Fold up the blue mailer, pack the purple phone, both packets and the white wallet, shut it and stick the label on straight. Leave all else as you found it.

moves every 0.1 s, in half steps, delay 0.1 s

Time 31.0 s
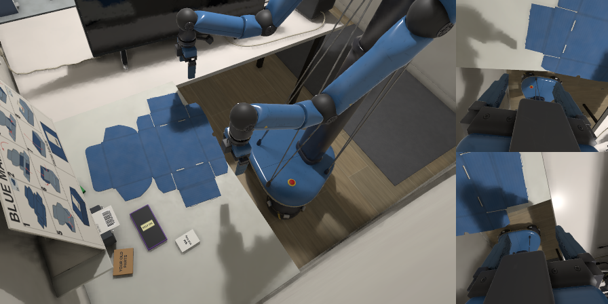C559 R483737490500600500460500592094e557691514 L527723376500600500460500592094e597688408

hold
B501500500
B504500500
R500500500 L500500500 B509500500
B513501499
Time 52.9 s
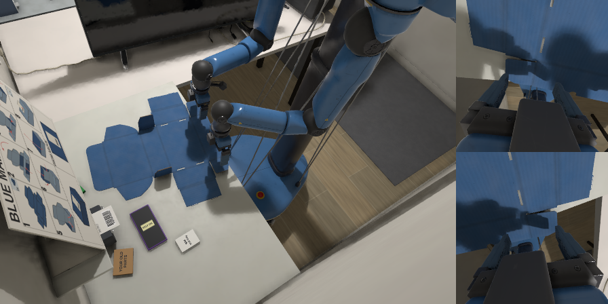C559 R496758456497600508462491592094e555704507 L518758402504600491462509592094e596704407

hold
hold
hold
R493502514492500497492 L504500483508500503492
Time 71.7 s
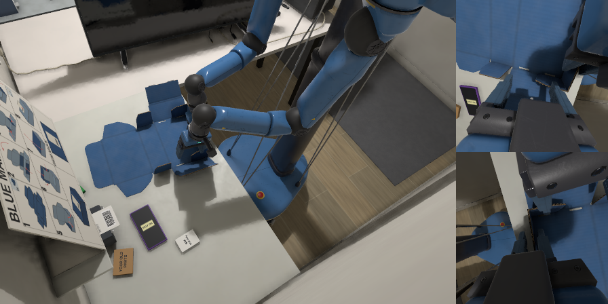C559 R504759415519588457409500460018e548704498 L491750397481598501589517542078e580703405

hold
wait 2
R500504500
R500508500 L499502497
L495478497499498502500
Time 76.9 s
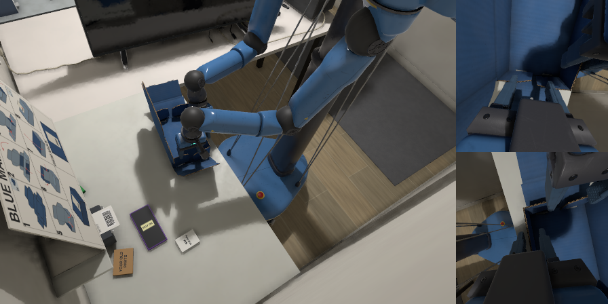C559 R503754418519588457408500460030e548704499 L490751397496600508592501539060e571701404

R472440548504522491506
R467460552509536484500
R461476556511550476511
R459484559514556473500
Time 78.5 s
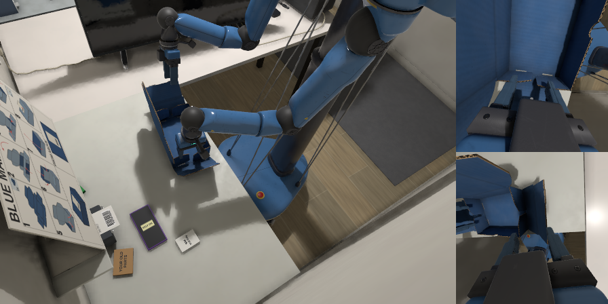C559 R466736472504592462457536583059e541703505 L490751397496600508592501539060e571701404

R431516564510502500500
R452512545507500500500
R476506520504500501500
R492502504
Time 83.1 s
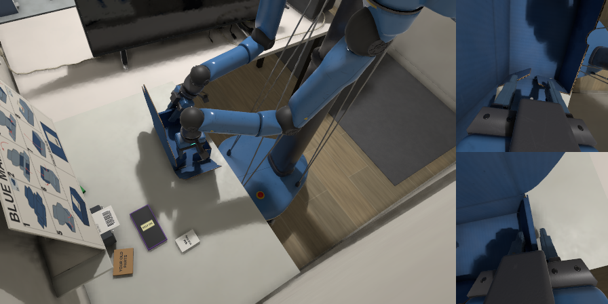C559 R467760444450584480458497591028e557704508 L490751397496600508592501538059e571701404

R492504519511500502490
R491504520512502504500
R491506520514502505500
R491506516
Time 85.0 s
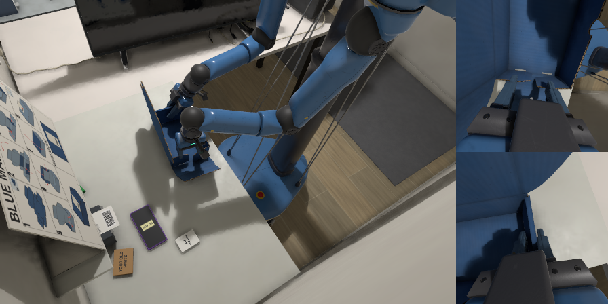C559 R466760447448583483457492590024e557704508 L490751397495600508592501539059e571700404

R496558509 L502460497503492495500
L501442491505480496500
R497502498500500500505 L497510501500500500500
hold
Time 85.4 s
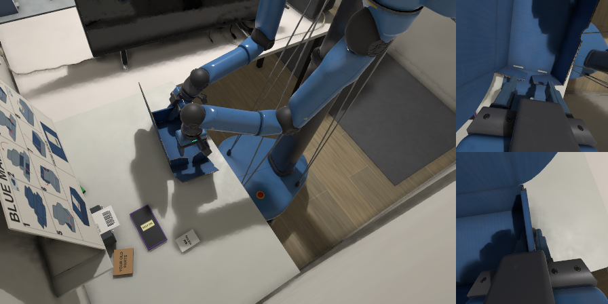C559 R466765448448584485458490590021e556705508 L491744397497600509589499546060e571701403

L499514502
L498496499
hold
L500500500
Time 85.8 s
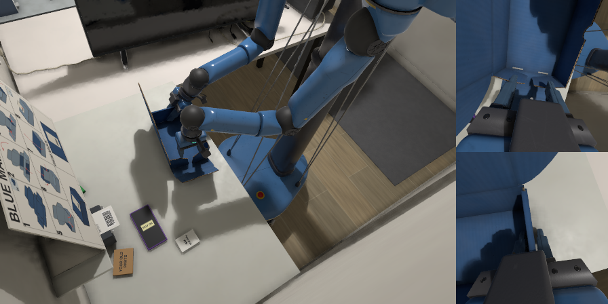C559 R465765447448584484458491590022e556705508 L491749397497600508591500542060e571701404

R499508502 L502480497502490497500
R499516504503502502500 L507454493505478496500
R501522506504502501500 L509454487508460498500
R503526507504500501500 L514472480511444498500
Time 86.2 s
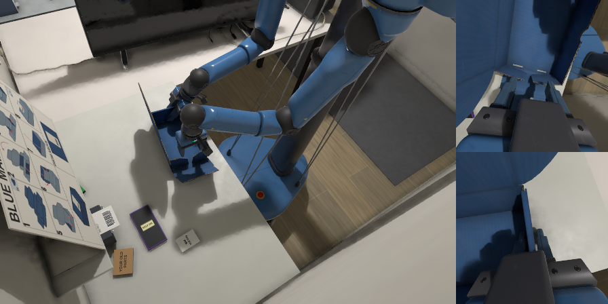C559 R465765448448584485458490590022e556704507 L492743396497599510587498549060e571701403

R503526507 L516486477513436499500
L517490475514434497500
L516490477517432497500
L516490477517432497500
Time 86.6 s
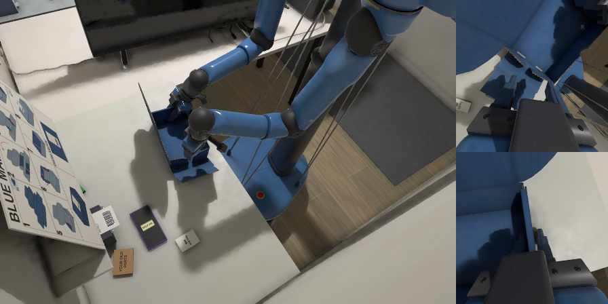C559 R466766448449585487457489590022e555704507 L496739392492598517556491582060e575702402

L517490475516434494500
L515490474517436492500
L516492470517438492500
L517494465515442493500
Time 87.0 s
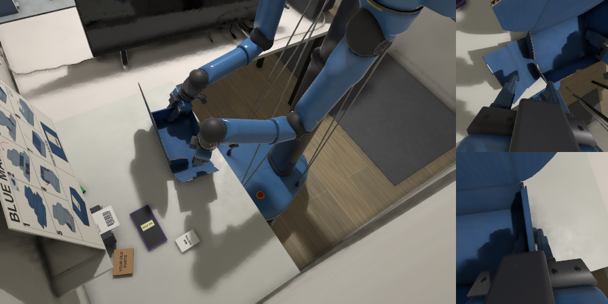C559 R466766448450585487457489590022e555704507 L500736386484596523508478597060e580703401

L518498456513448495500
L519502445512456494500
L520512429506472495500
L520520414501488496500
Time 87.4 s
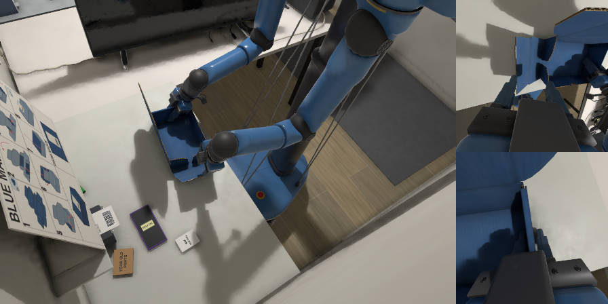C559 R466766448450585487457489590022e555704507 L504735377479594526469468589060e583703399

L515518433
L508510464
L501504488
hold
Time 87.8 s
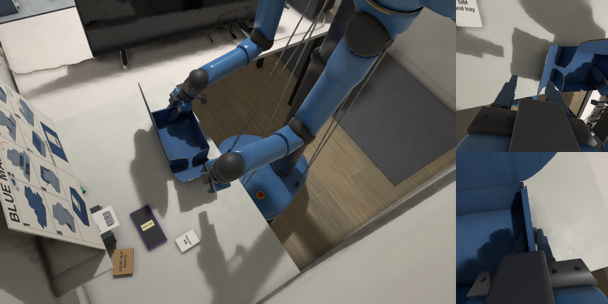C559 R466766448450585487457489590022e555704507 L508738363479594526463468587060e581702395

hold
hold
hold
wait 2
R499514504 L495534482507500493500
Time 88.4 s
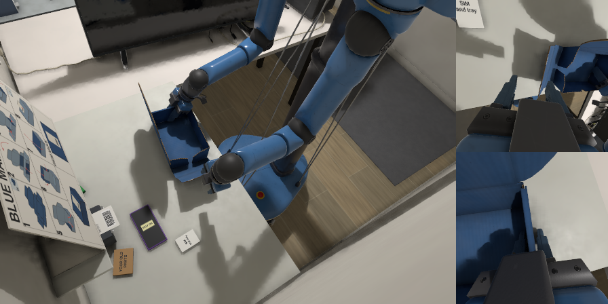C559 R466766448450585487457489590022e555704507 L508739363479594526464468587060e581702395

R499508504 L494568469515502486500
R499508504 L492576483519502494500
L490570508521500505500
R501510503499502504500 L486548531520500509500
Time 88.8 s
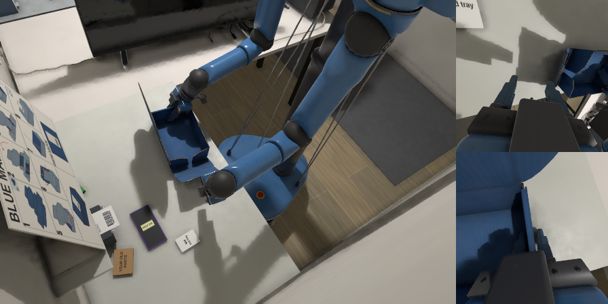C559 R466765448449585487458488590022e556705507 L507750359485592535463462585060e577701390

L480522550520500509500
L476494556516500509500
L474472555513500506500
L474466560509500504500
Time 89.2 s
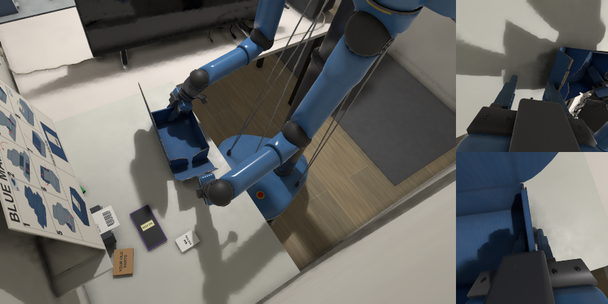C559 R465765448449585487458488590022e556704507 L503755368479585548465447578060e577701391

L471470563506500502500
L472474561
L472480561
L472492561
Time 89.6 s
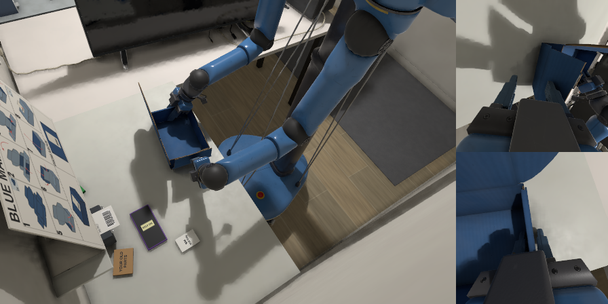C559 R465765448449585487458488590022e556704507 L497749381477582552466443575060e577701395

L471504560
L472516558
L475524553497500501500
L482524541488500496500
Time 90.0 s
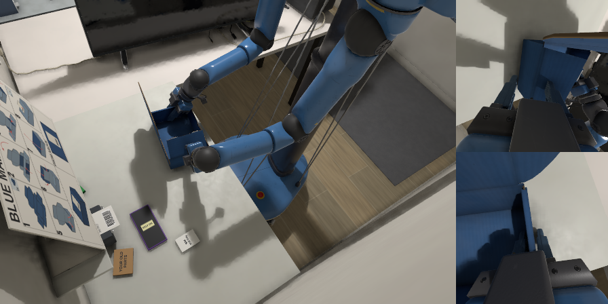C559 R465765448449585487458488590022e556704507 L491749394477582552466443575059e577702398

L488520528476500489500
L491520516467500485500
L494520508461502483500
L498520503459500482500
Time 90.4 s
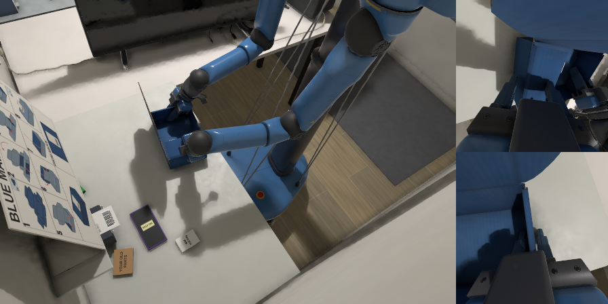C559 R466765448448585487458488590022e556704507 L489753401482589541463455581060e575702401

L497518501460500484497
L497516498466498501500
L493514495472498520495
L495512494476498527500
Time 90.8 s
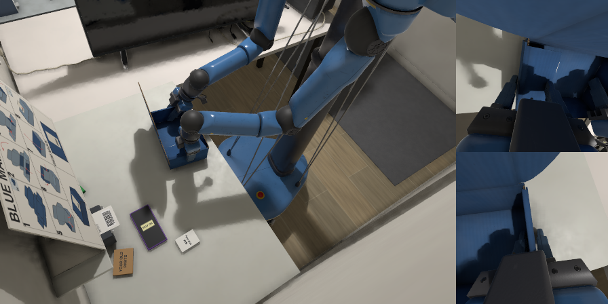C559 R465765448449585487458488590022e556704507 L488757402490599510460487591057e573701405

L496510492477498530497
L495510494478498531500
L495512494478498531500
L493510493477498530500
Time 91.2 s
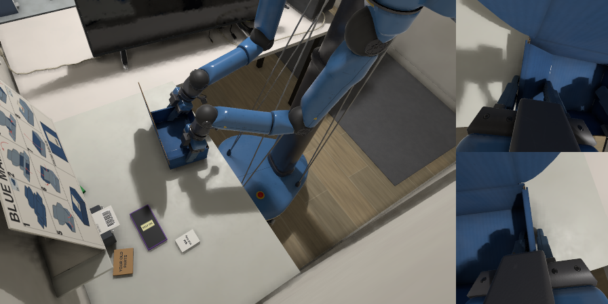C559 R465765448448585487458488590022e556704507 L487759401469595492461495592052e585704407

L495508494479498527489
L498506492484498516500
L502508494491498503490
L502508489494500498500
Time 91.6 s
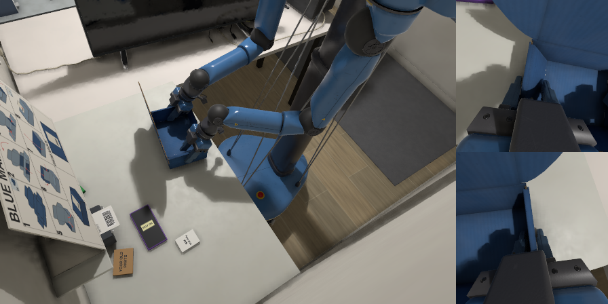C559 R466765448448585487458488590022e556704507 L486760399452585478460501592042e593704407

L502508494495500497490
L504506491492498497500
L504504491492498497491
L504504488492500494500
